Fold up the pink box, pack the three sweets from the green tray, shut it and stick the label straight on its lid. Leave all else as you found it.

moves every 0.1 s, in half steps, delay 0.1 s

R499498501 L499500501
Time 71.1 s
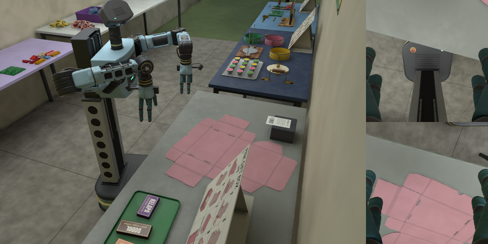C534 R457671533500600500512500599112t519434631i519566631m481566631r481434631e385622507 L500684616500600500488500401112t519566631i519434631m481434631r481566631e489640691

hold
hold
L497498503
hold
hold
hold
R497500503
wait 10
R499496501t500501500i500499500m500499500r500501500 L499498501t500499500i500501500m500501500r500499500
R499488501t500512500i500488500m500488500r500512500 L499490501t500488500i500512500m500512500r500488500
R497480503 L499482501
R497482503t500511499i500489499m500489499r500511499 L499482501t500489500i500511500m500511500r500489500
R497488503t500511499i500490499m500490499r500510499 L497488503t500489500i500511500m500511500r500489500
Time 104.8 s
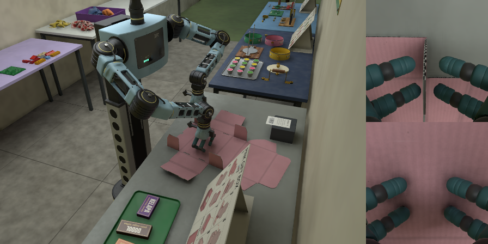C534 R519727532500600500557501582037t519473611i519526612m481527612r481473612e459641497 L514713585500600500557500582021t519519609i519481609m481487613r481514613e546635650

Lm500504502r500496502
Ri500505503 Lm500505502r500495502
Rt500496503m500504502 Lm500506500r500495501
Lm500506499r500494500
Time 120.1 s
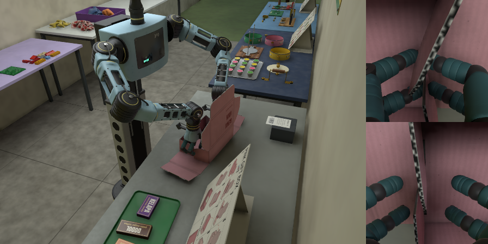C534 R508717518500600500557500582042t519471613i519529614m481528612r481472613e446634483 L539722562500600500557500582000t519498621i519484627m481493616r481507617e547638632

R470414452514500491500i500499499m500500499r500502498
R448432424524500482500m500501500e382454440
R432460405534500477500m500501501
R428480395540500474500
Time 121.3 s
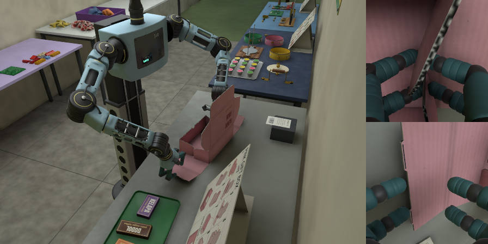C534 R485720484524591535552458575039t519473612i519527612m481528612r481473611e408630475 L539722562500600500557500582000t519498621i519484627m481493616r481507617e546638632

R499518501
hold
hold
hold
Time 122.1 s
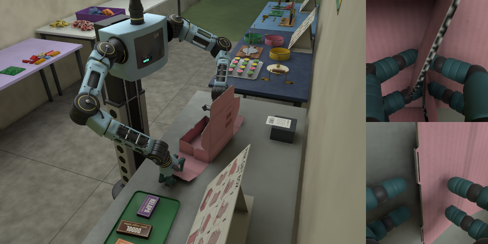C534 R487724486524591535551458575039t519473612i519527612m481528612r481473611e410632475 L539722562500600500557500582000t519498621i519484627m481493616r481507617e546638632

R541424550e512472489
R535402550
R534394552
R539400562
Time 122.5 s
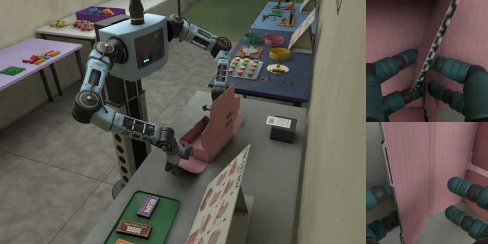C534 R493711494524591534550458576039t519473612i519527612m481528612r481473612e412627473 L539722562500600500557500582000t519498621i519484627m481493616r481507616e547638632

R546410571
R551422581
R557432589
R560446594
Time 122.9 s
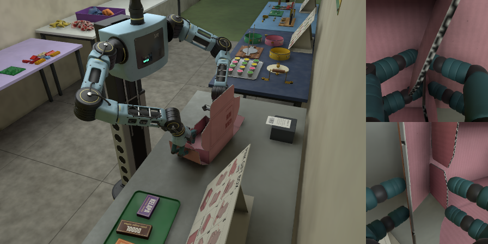C534 R501698506524591534550458576039t519472612i519527612m481528612r481473612e416625473 L539723562500600500557500582000t519498621i519483627m481493616r481507616e546638632

R563462600e581502508
R566482603
R566504603
R560534594
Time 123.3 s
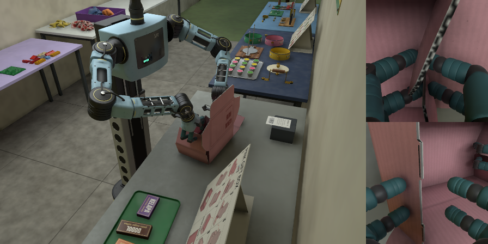C534 R511694521523591534551458576039t519473612i519527612m481528612r481473612e429626474 L539723562500600500557500582000t519498621i519483627m481493616r481507616e546638632

R550562579
R534586555
R517588532501500499500
R499536499507500495500
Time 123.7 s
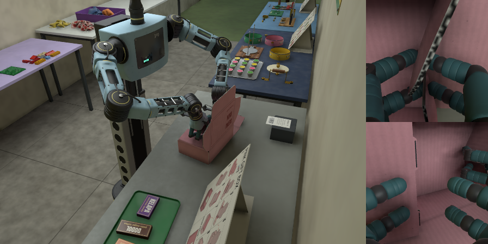C534 R518704531523591535550458576038t519473611i519527612m481528612r481473611e440633480 L539723562500600500557500582000t519497620i519483627m481493616r481507616e546638632

R478472467511500491500
R457430437518500486500t500499501r500499501
R443422411523500483500e382460458
R431440395522500485500e376462467
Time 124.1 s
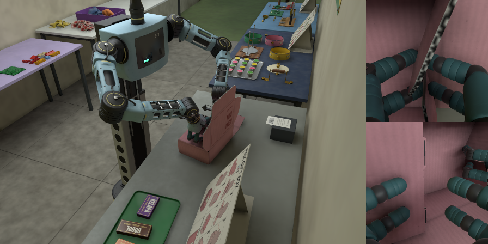C534 R513698524528587541548450572039t519473612i519527612m481528612r481472612e429631476 L539723562500600499557500582000t519497620i519483627m481493616r481507616e546638632

R424460384e383464478
R423476380e396466487
R420486377504500498500
R420496377
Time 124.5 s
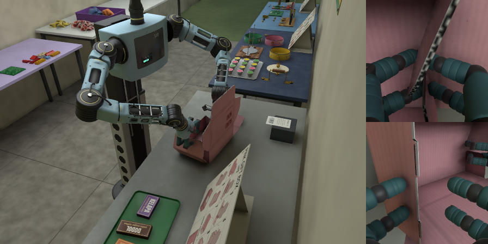C534 R501693506532582547545443569039t519472612i519527612m481528612r481472612e411625473 L539723562500600500557500582000t519497620i519483627m481493616r481507616e546638632

R418508378
R427534389
R443560411
R475580462
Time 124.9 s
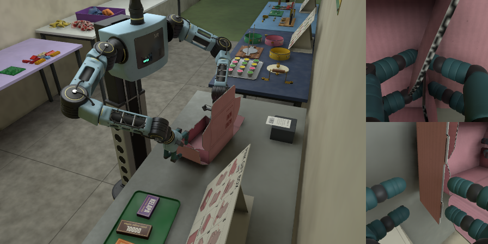C534 R490697489533582548545442568039t519472612i519527612m481528612r481472612e402623474 L539723562500600500557500582000t519497620i519483627m481493616r481507616e546638632

R508584512
R537560560e545530500
R556530588
R565504601
